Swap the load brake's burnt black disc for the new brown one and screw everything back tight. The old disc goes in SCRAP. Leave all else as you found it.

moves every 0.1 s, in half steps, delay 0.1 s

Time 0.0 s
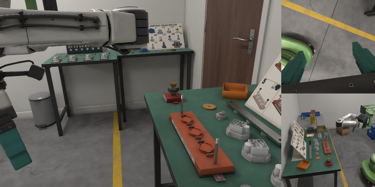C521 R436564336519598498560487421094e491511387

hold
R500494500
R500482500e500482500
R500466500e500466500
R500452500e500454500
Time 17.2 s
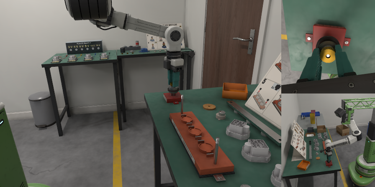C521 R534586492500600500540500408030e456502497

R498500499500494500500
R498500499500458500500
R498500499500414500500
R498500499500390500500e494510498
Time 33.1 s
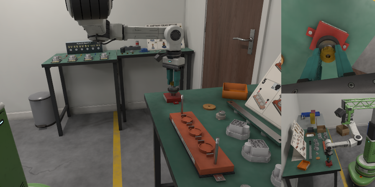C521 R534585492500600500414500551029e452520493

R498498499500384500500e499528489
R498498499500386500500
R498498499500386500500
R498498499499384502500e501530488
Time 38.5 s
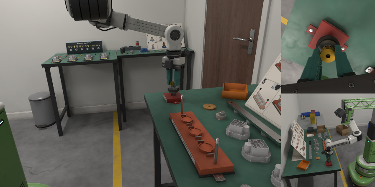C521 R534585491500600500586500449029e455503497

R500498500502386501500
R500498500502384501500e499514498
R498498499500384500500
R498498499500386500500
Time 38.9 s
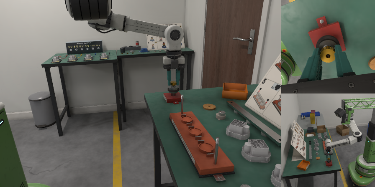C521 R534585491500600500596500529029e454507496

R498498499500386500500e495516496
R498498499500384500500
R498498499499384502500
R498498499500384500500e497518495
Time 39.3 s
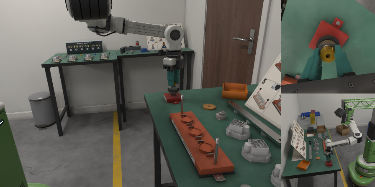C521 R534585491500600500543500591029e453511495

R498498499500384500500
R498498499499384502500
R498498499500384500500e498524493
R498498499500384500500
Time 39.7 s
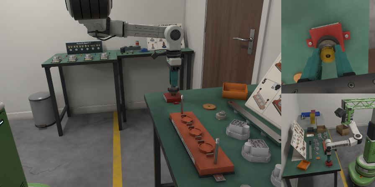C521 R534585492500600500471500596029e452516494

R498498499500384500500e498524493
R498498499500384500500
R498496499500386500500e498526491
R498496499500386500500
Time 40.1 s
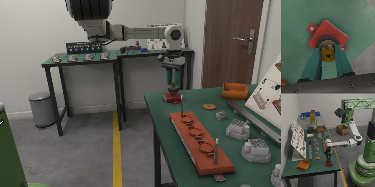C521 R534584492500600500405500533029e452521492

R498496499500384500500e499528489
R498496499500384500500
R500498500500384500500e497530487
R501498498500384500500
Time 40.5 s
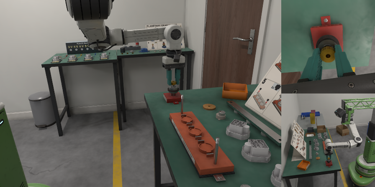C521 R534584492500600500413500451029e452528489

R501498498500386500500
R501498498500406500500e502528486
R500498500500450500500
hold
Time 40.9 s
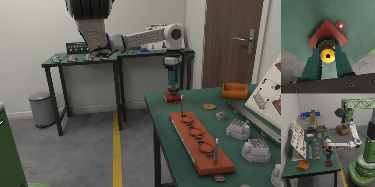C521 R534584491500600500457500410029e452533487

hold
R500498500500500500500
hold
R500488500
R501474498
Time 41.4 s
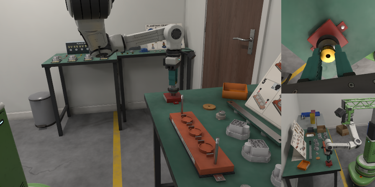C521 R534583492500600500459500409029e452533487

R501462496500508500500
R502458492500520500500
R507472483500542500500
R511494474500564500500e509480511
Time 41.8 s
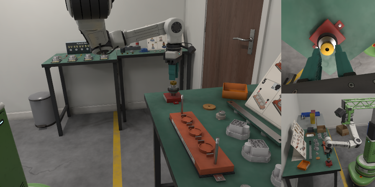C521 R535576490500600500445500416024e453529489

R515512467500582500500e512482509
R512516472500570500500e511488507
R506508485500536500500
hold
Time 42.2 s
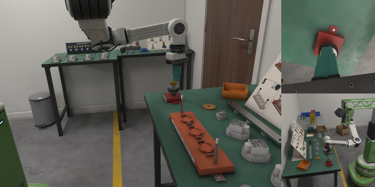C521 R537578485500600500414500449000e455527490

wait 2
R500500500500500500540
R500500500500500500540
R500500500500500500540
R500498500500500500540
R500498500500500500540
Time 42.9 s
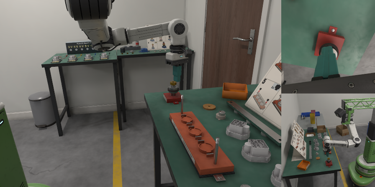C521 R537578485500600500414500449001e455527490

R500498500500500500540
hold
hold
hold
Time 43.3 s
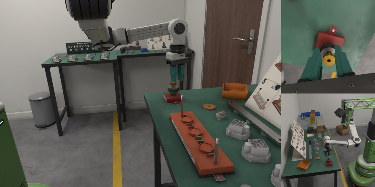C521 R538578485500600500414500449037e455526491

hold
hold
hold
R496500507500504500500
R491500518500508500500
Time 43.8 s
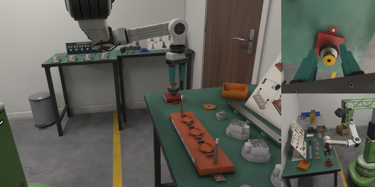C521 R537578485500600500414500449046e455526491

R486502529500510500500
R485506531500512500500
R489516524500510500500
R494528513
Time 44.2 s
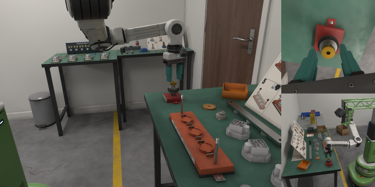C521 R534580491500600500410500457046e452526490

R498530506
R499522502
R500512500
hold
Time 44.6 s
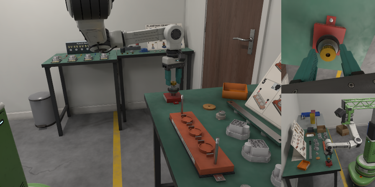C521 R534585492500600500410500456046e452528489

hold
R501498498500500500460
R500498500500500500460
R500498500500500500460
hold
R500500500500500500460
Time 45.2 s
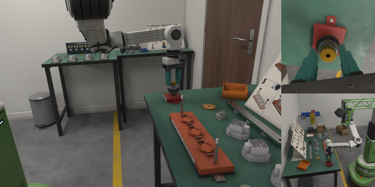C521 R534584492500600500410500456034e452528489

R500500500500500500466
hold
hold
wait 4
R500500500500454500500e499508496
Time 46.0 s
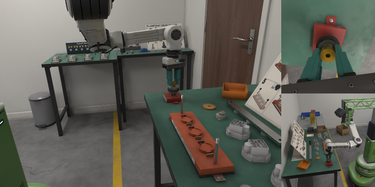C521 R534584492500600500411500454029e452528489

R500500500500408500500
R500496500500386500500e500534484
R500492500500392500500
R500492500500428500500
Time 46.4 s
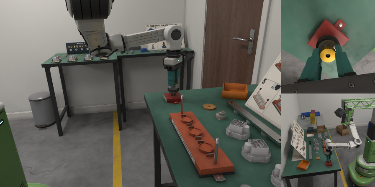C521 R534584492500600500466500406030e452534486

R500494500500470500500
R500494500
hold
hold
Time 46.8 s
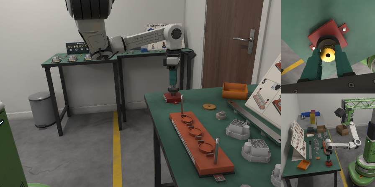C521 R534583492500600500472500404029e453536486

R500486500
R501470498500502500500e499482510
R502460494500512500500e502474515
R503460488500526500500e505474514
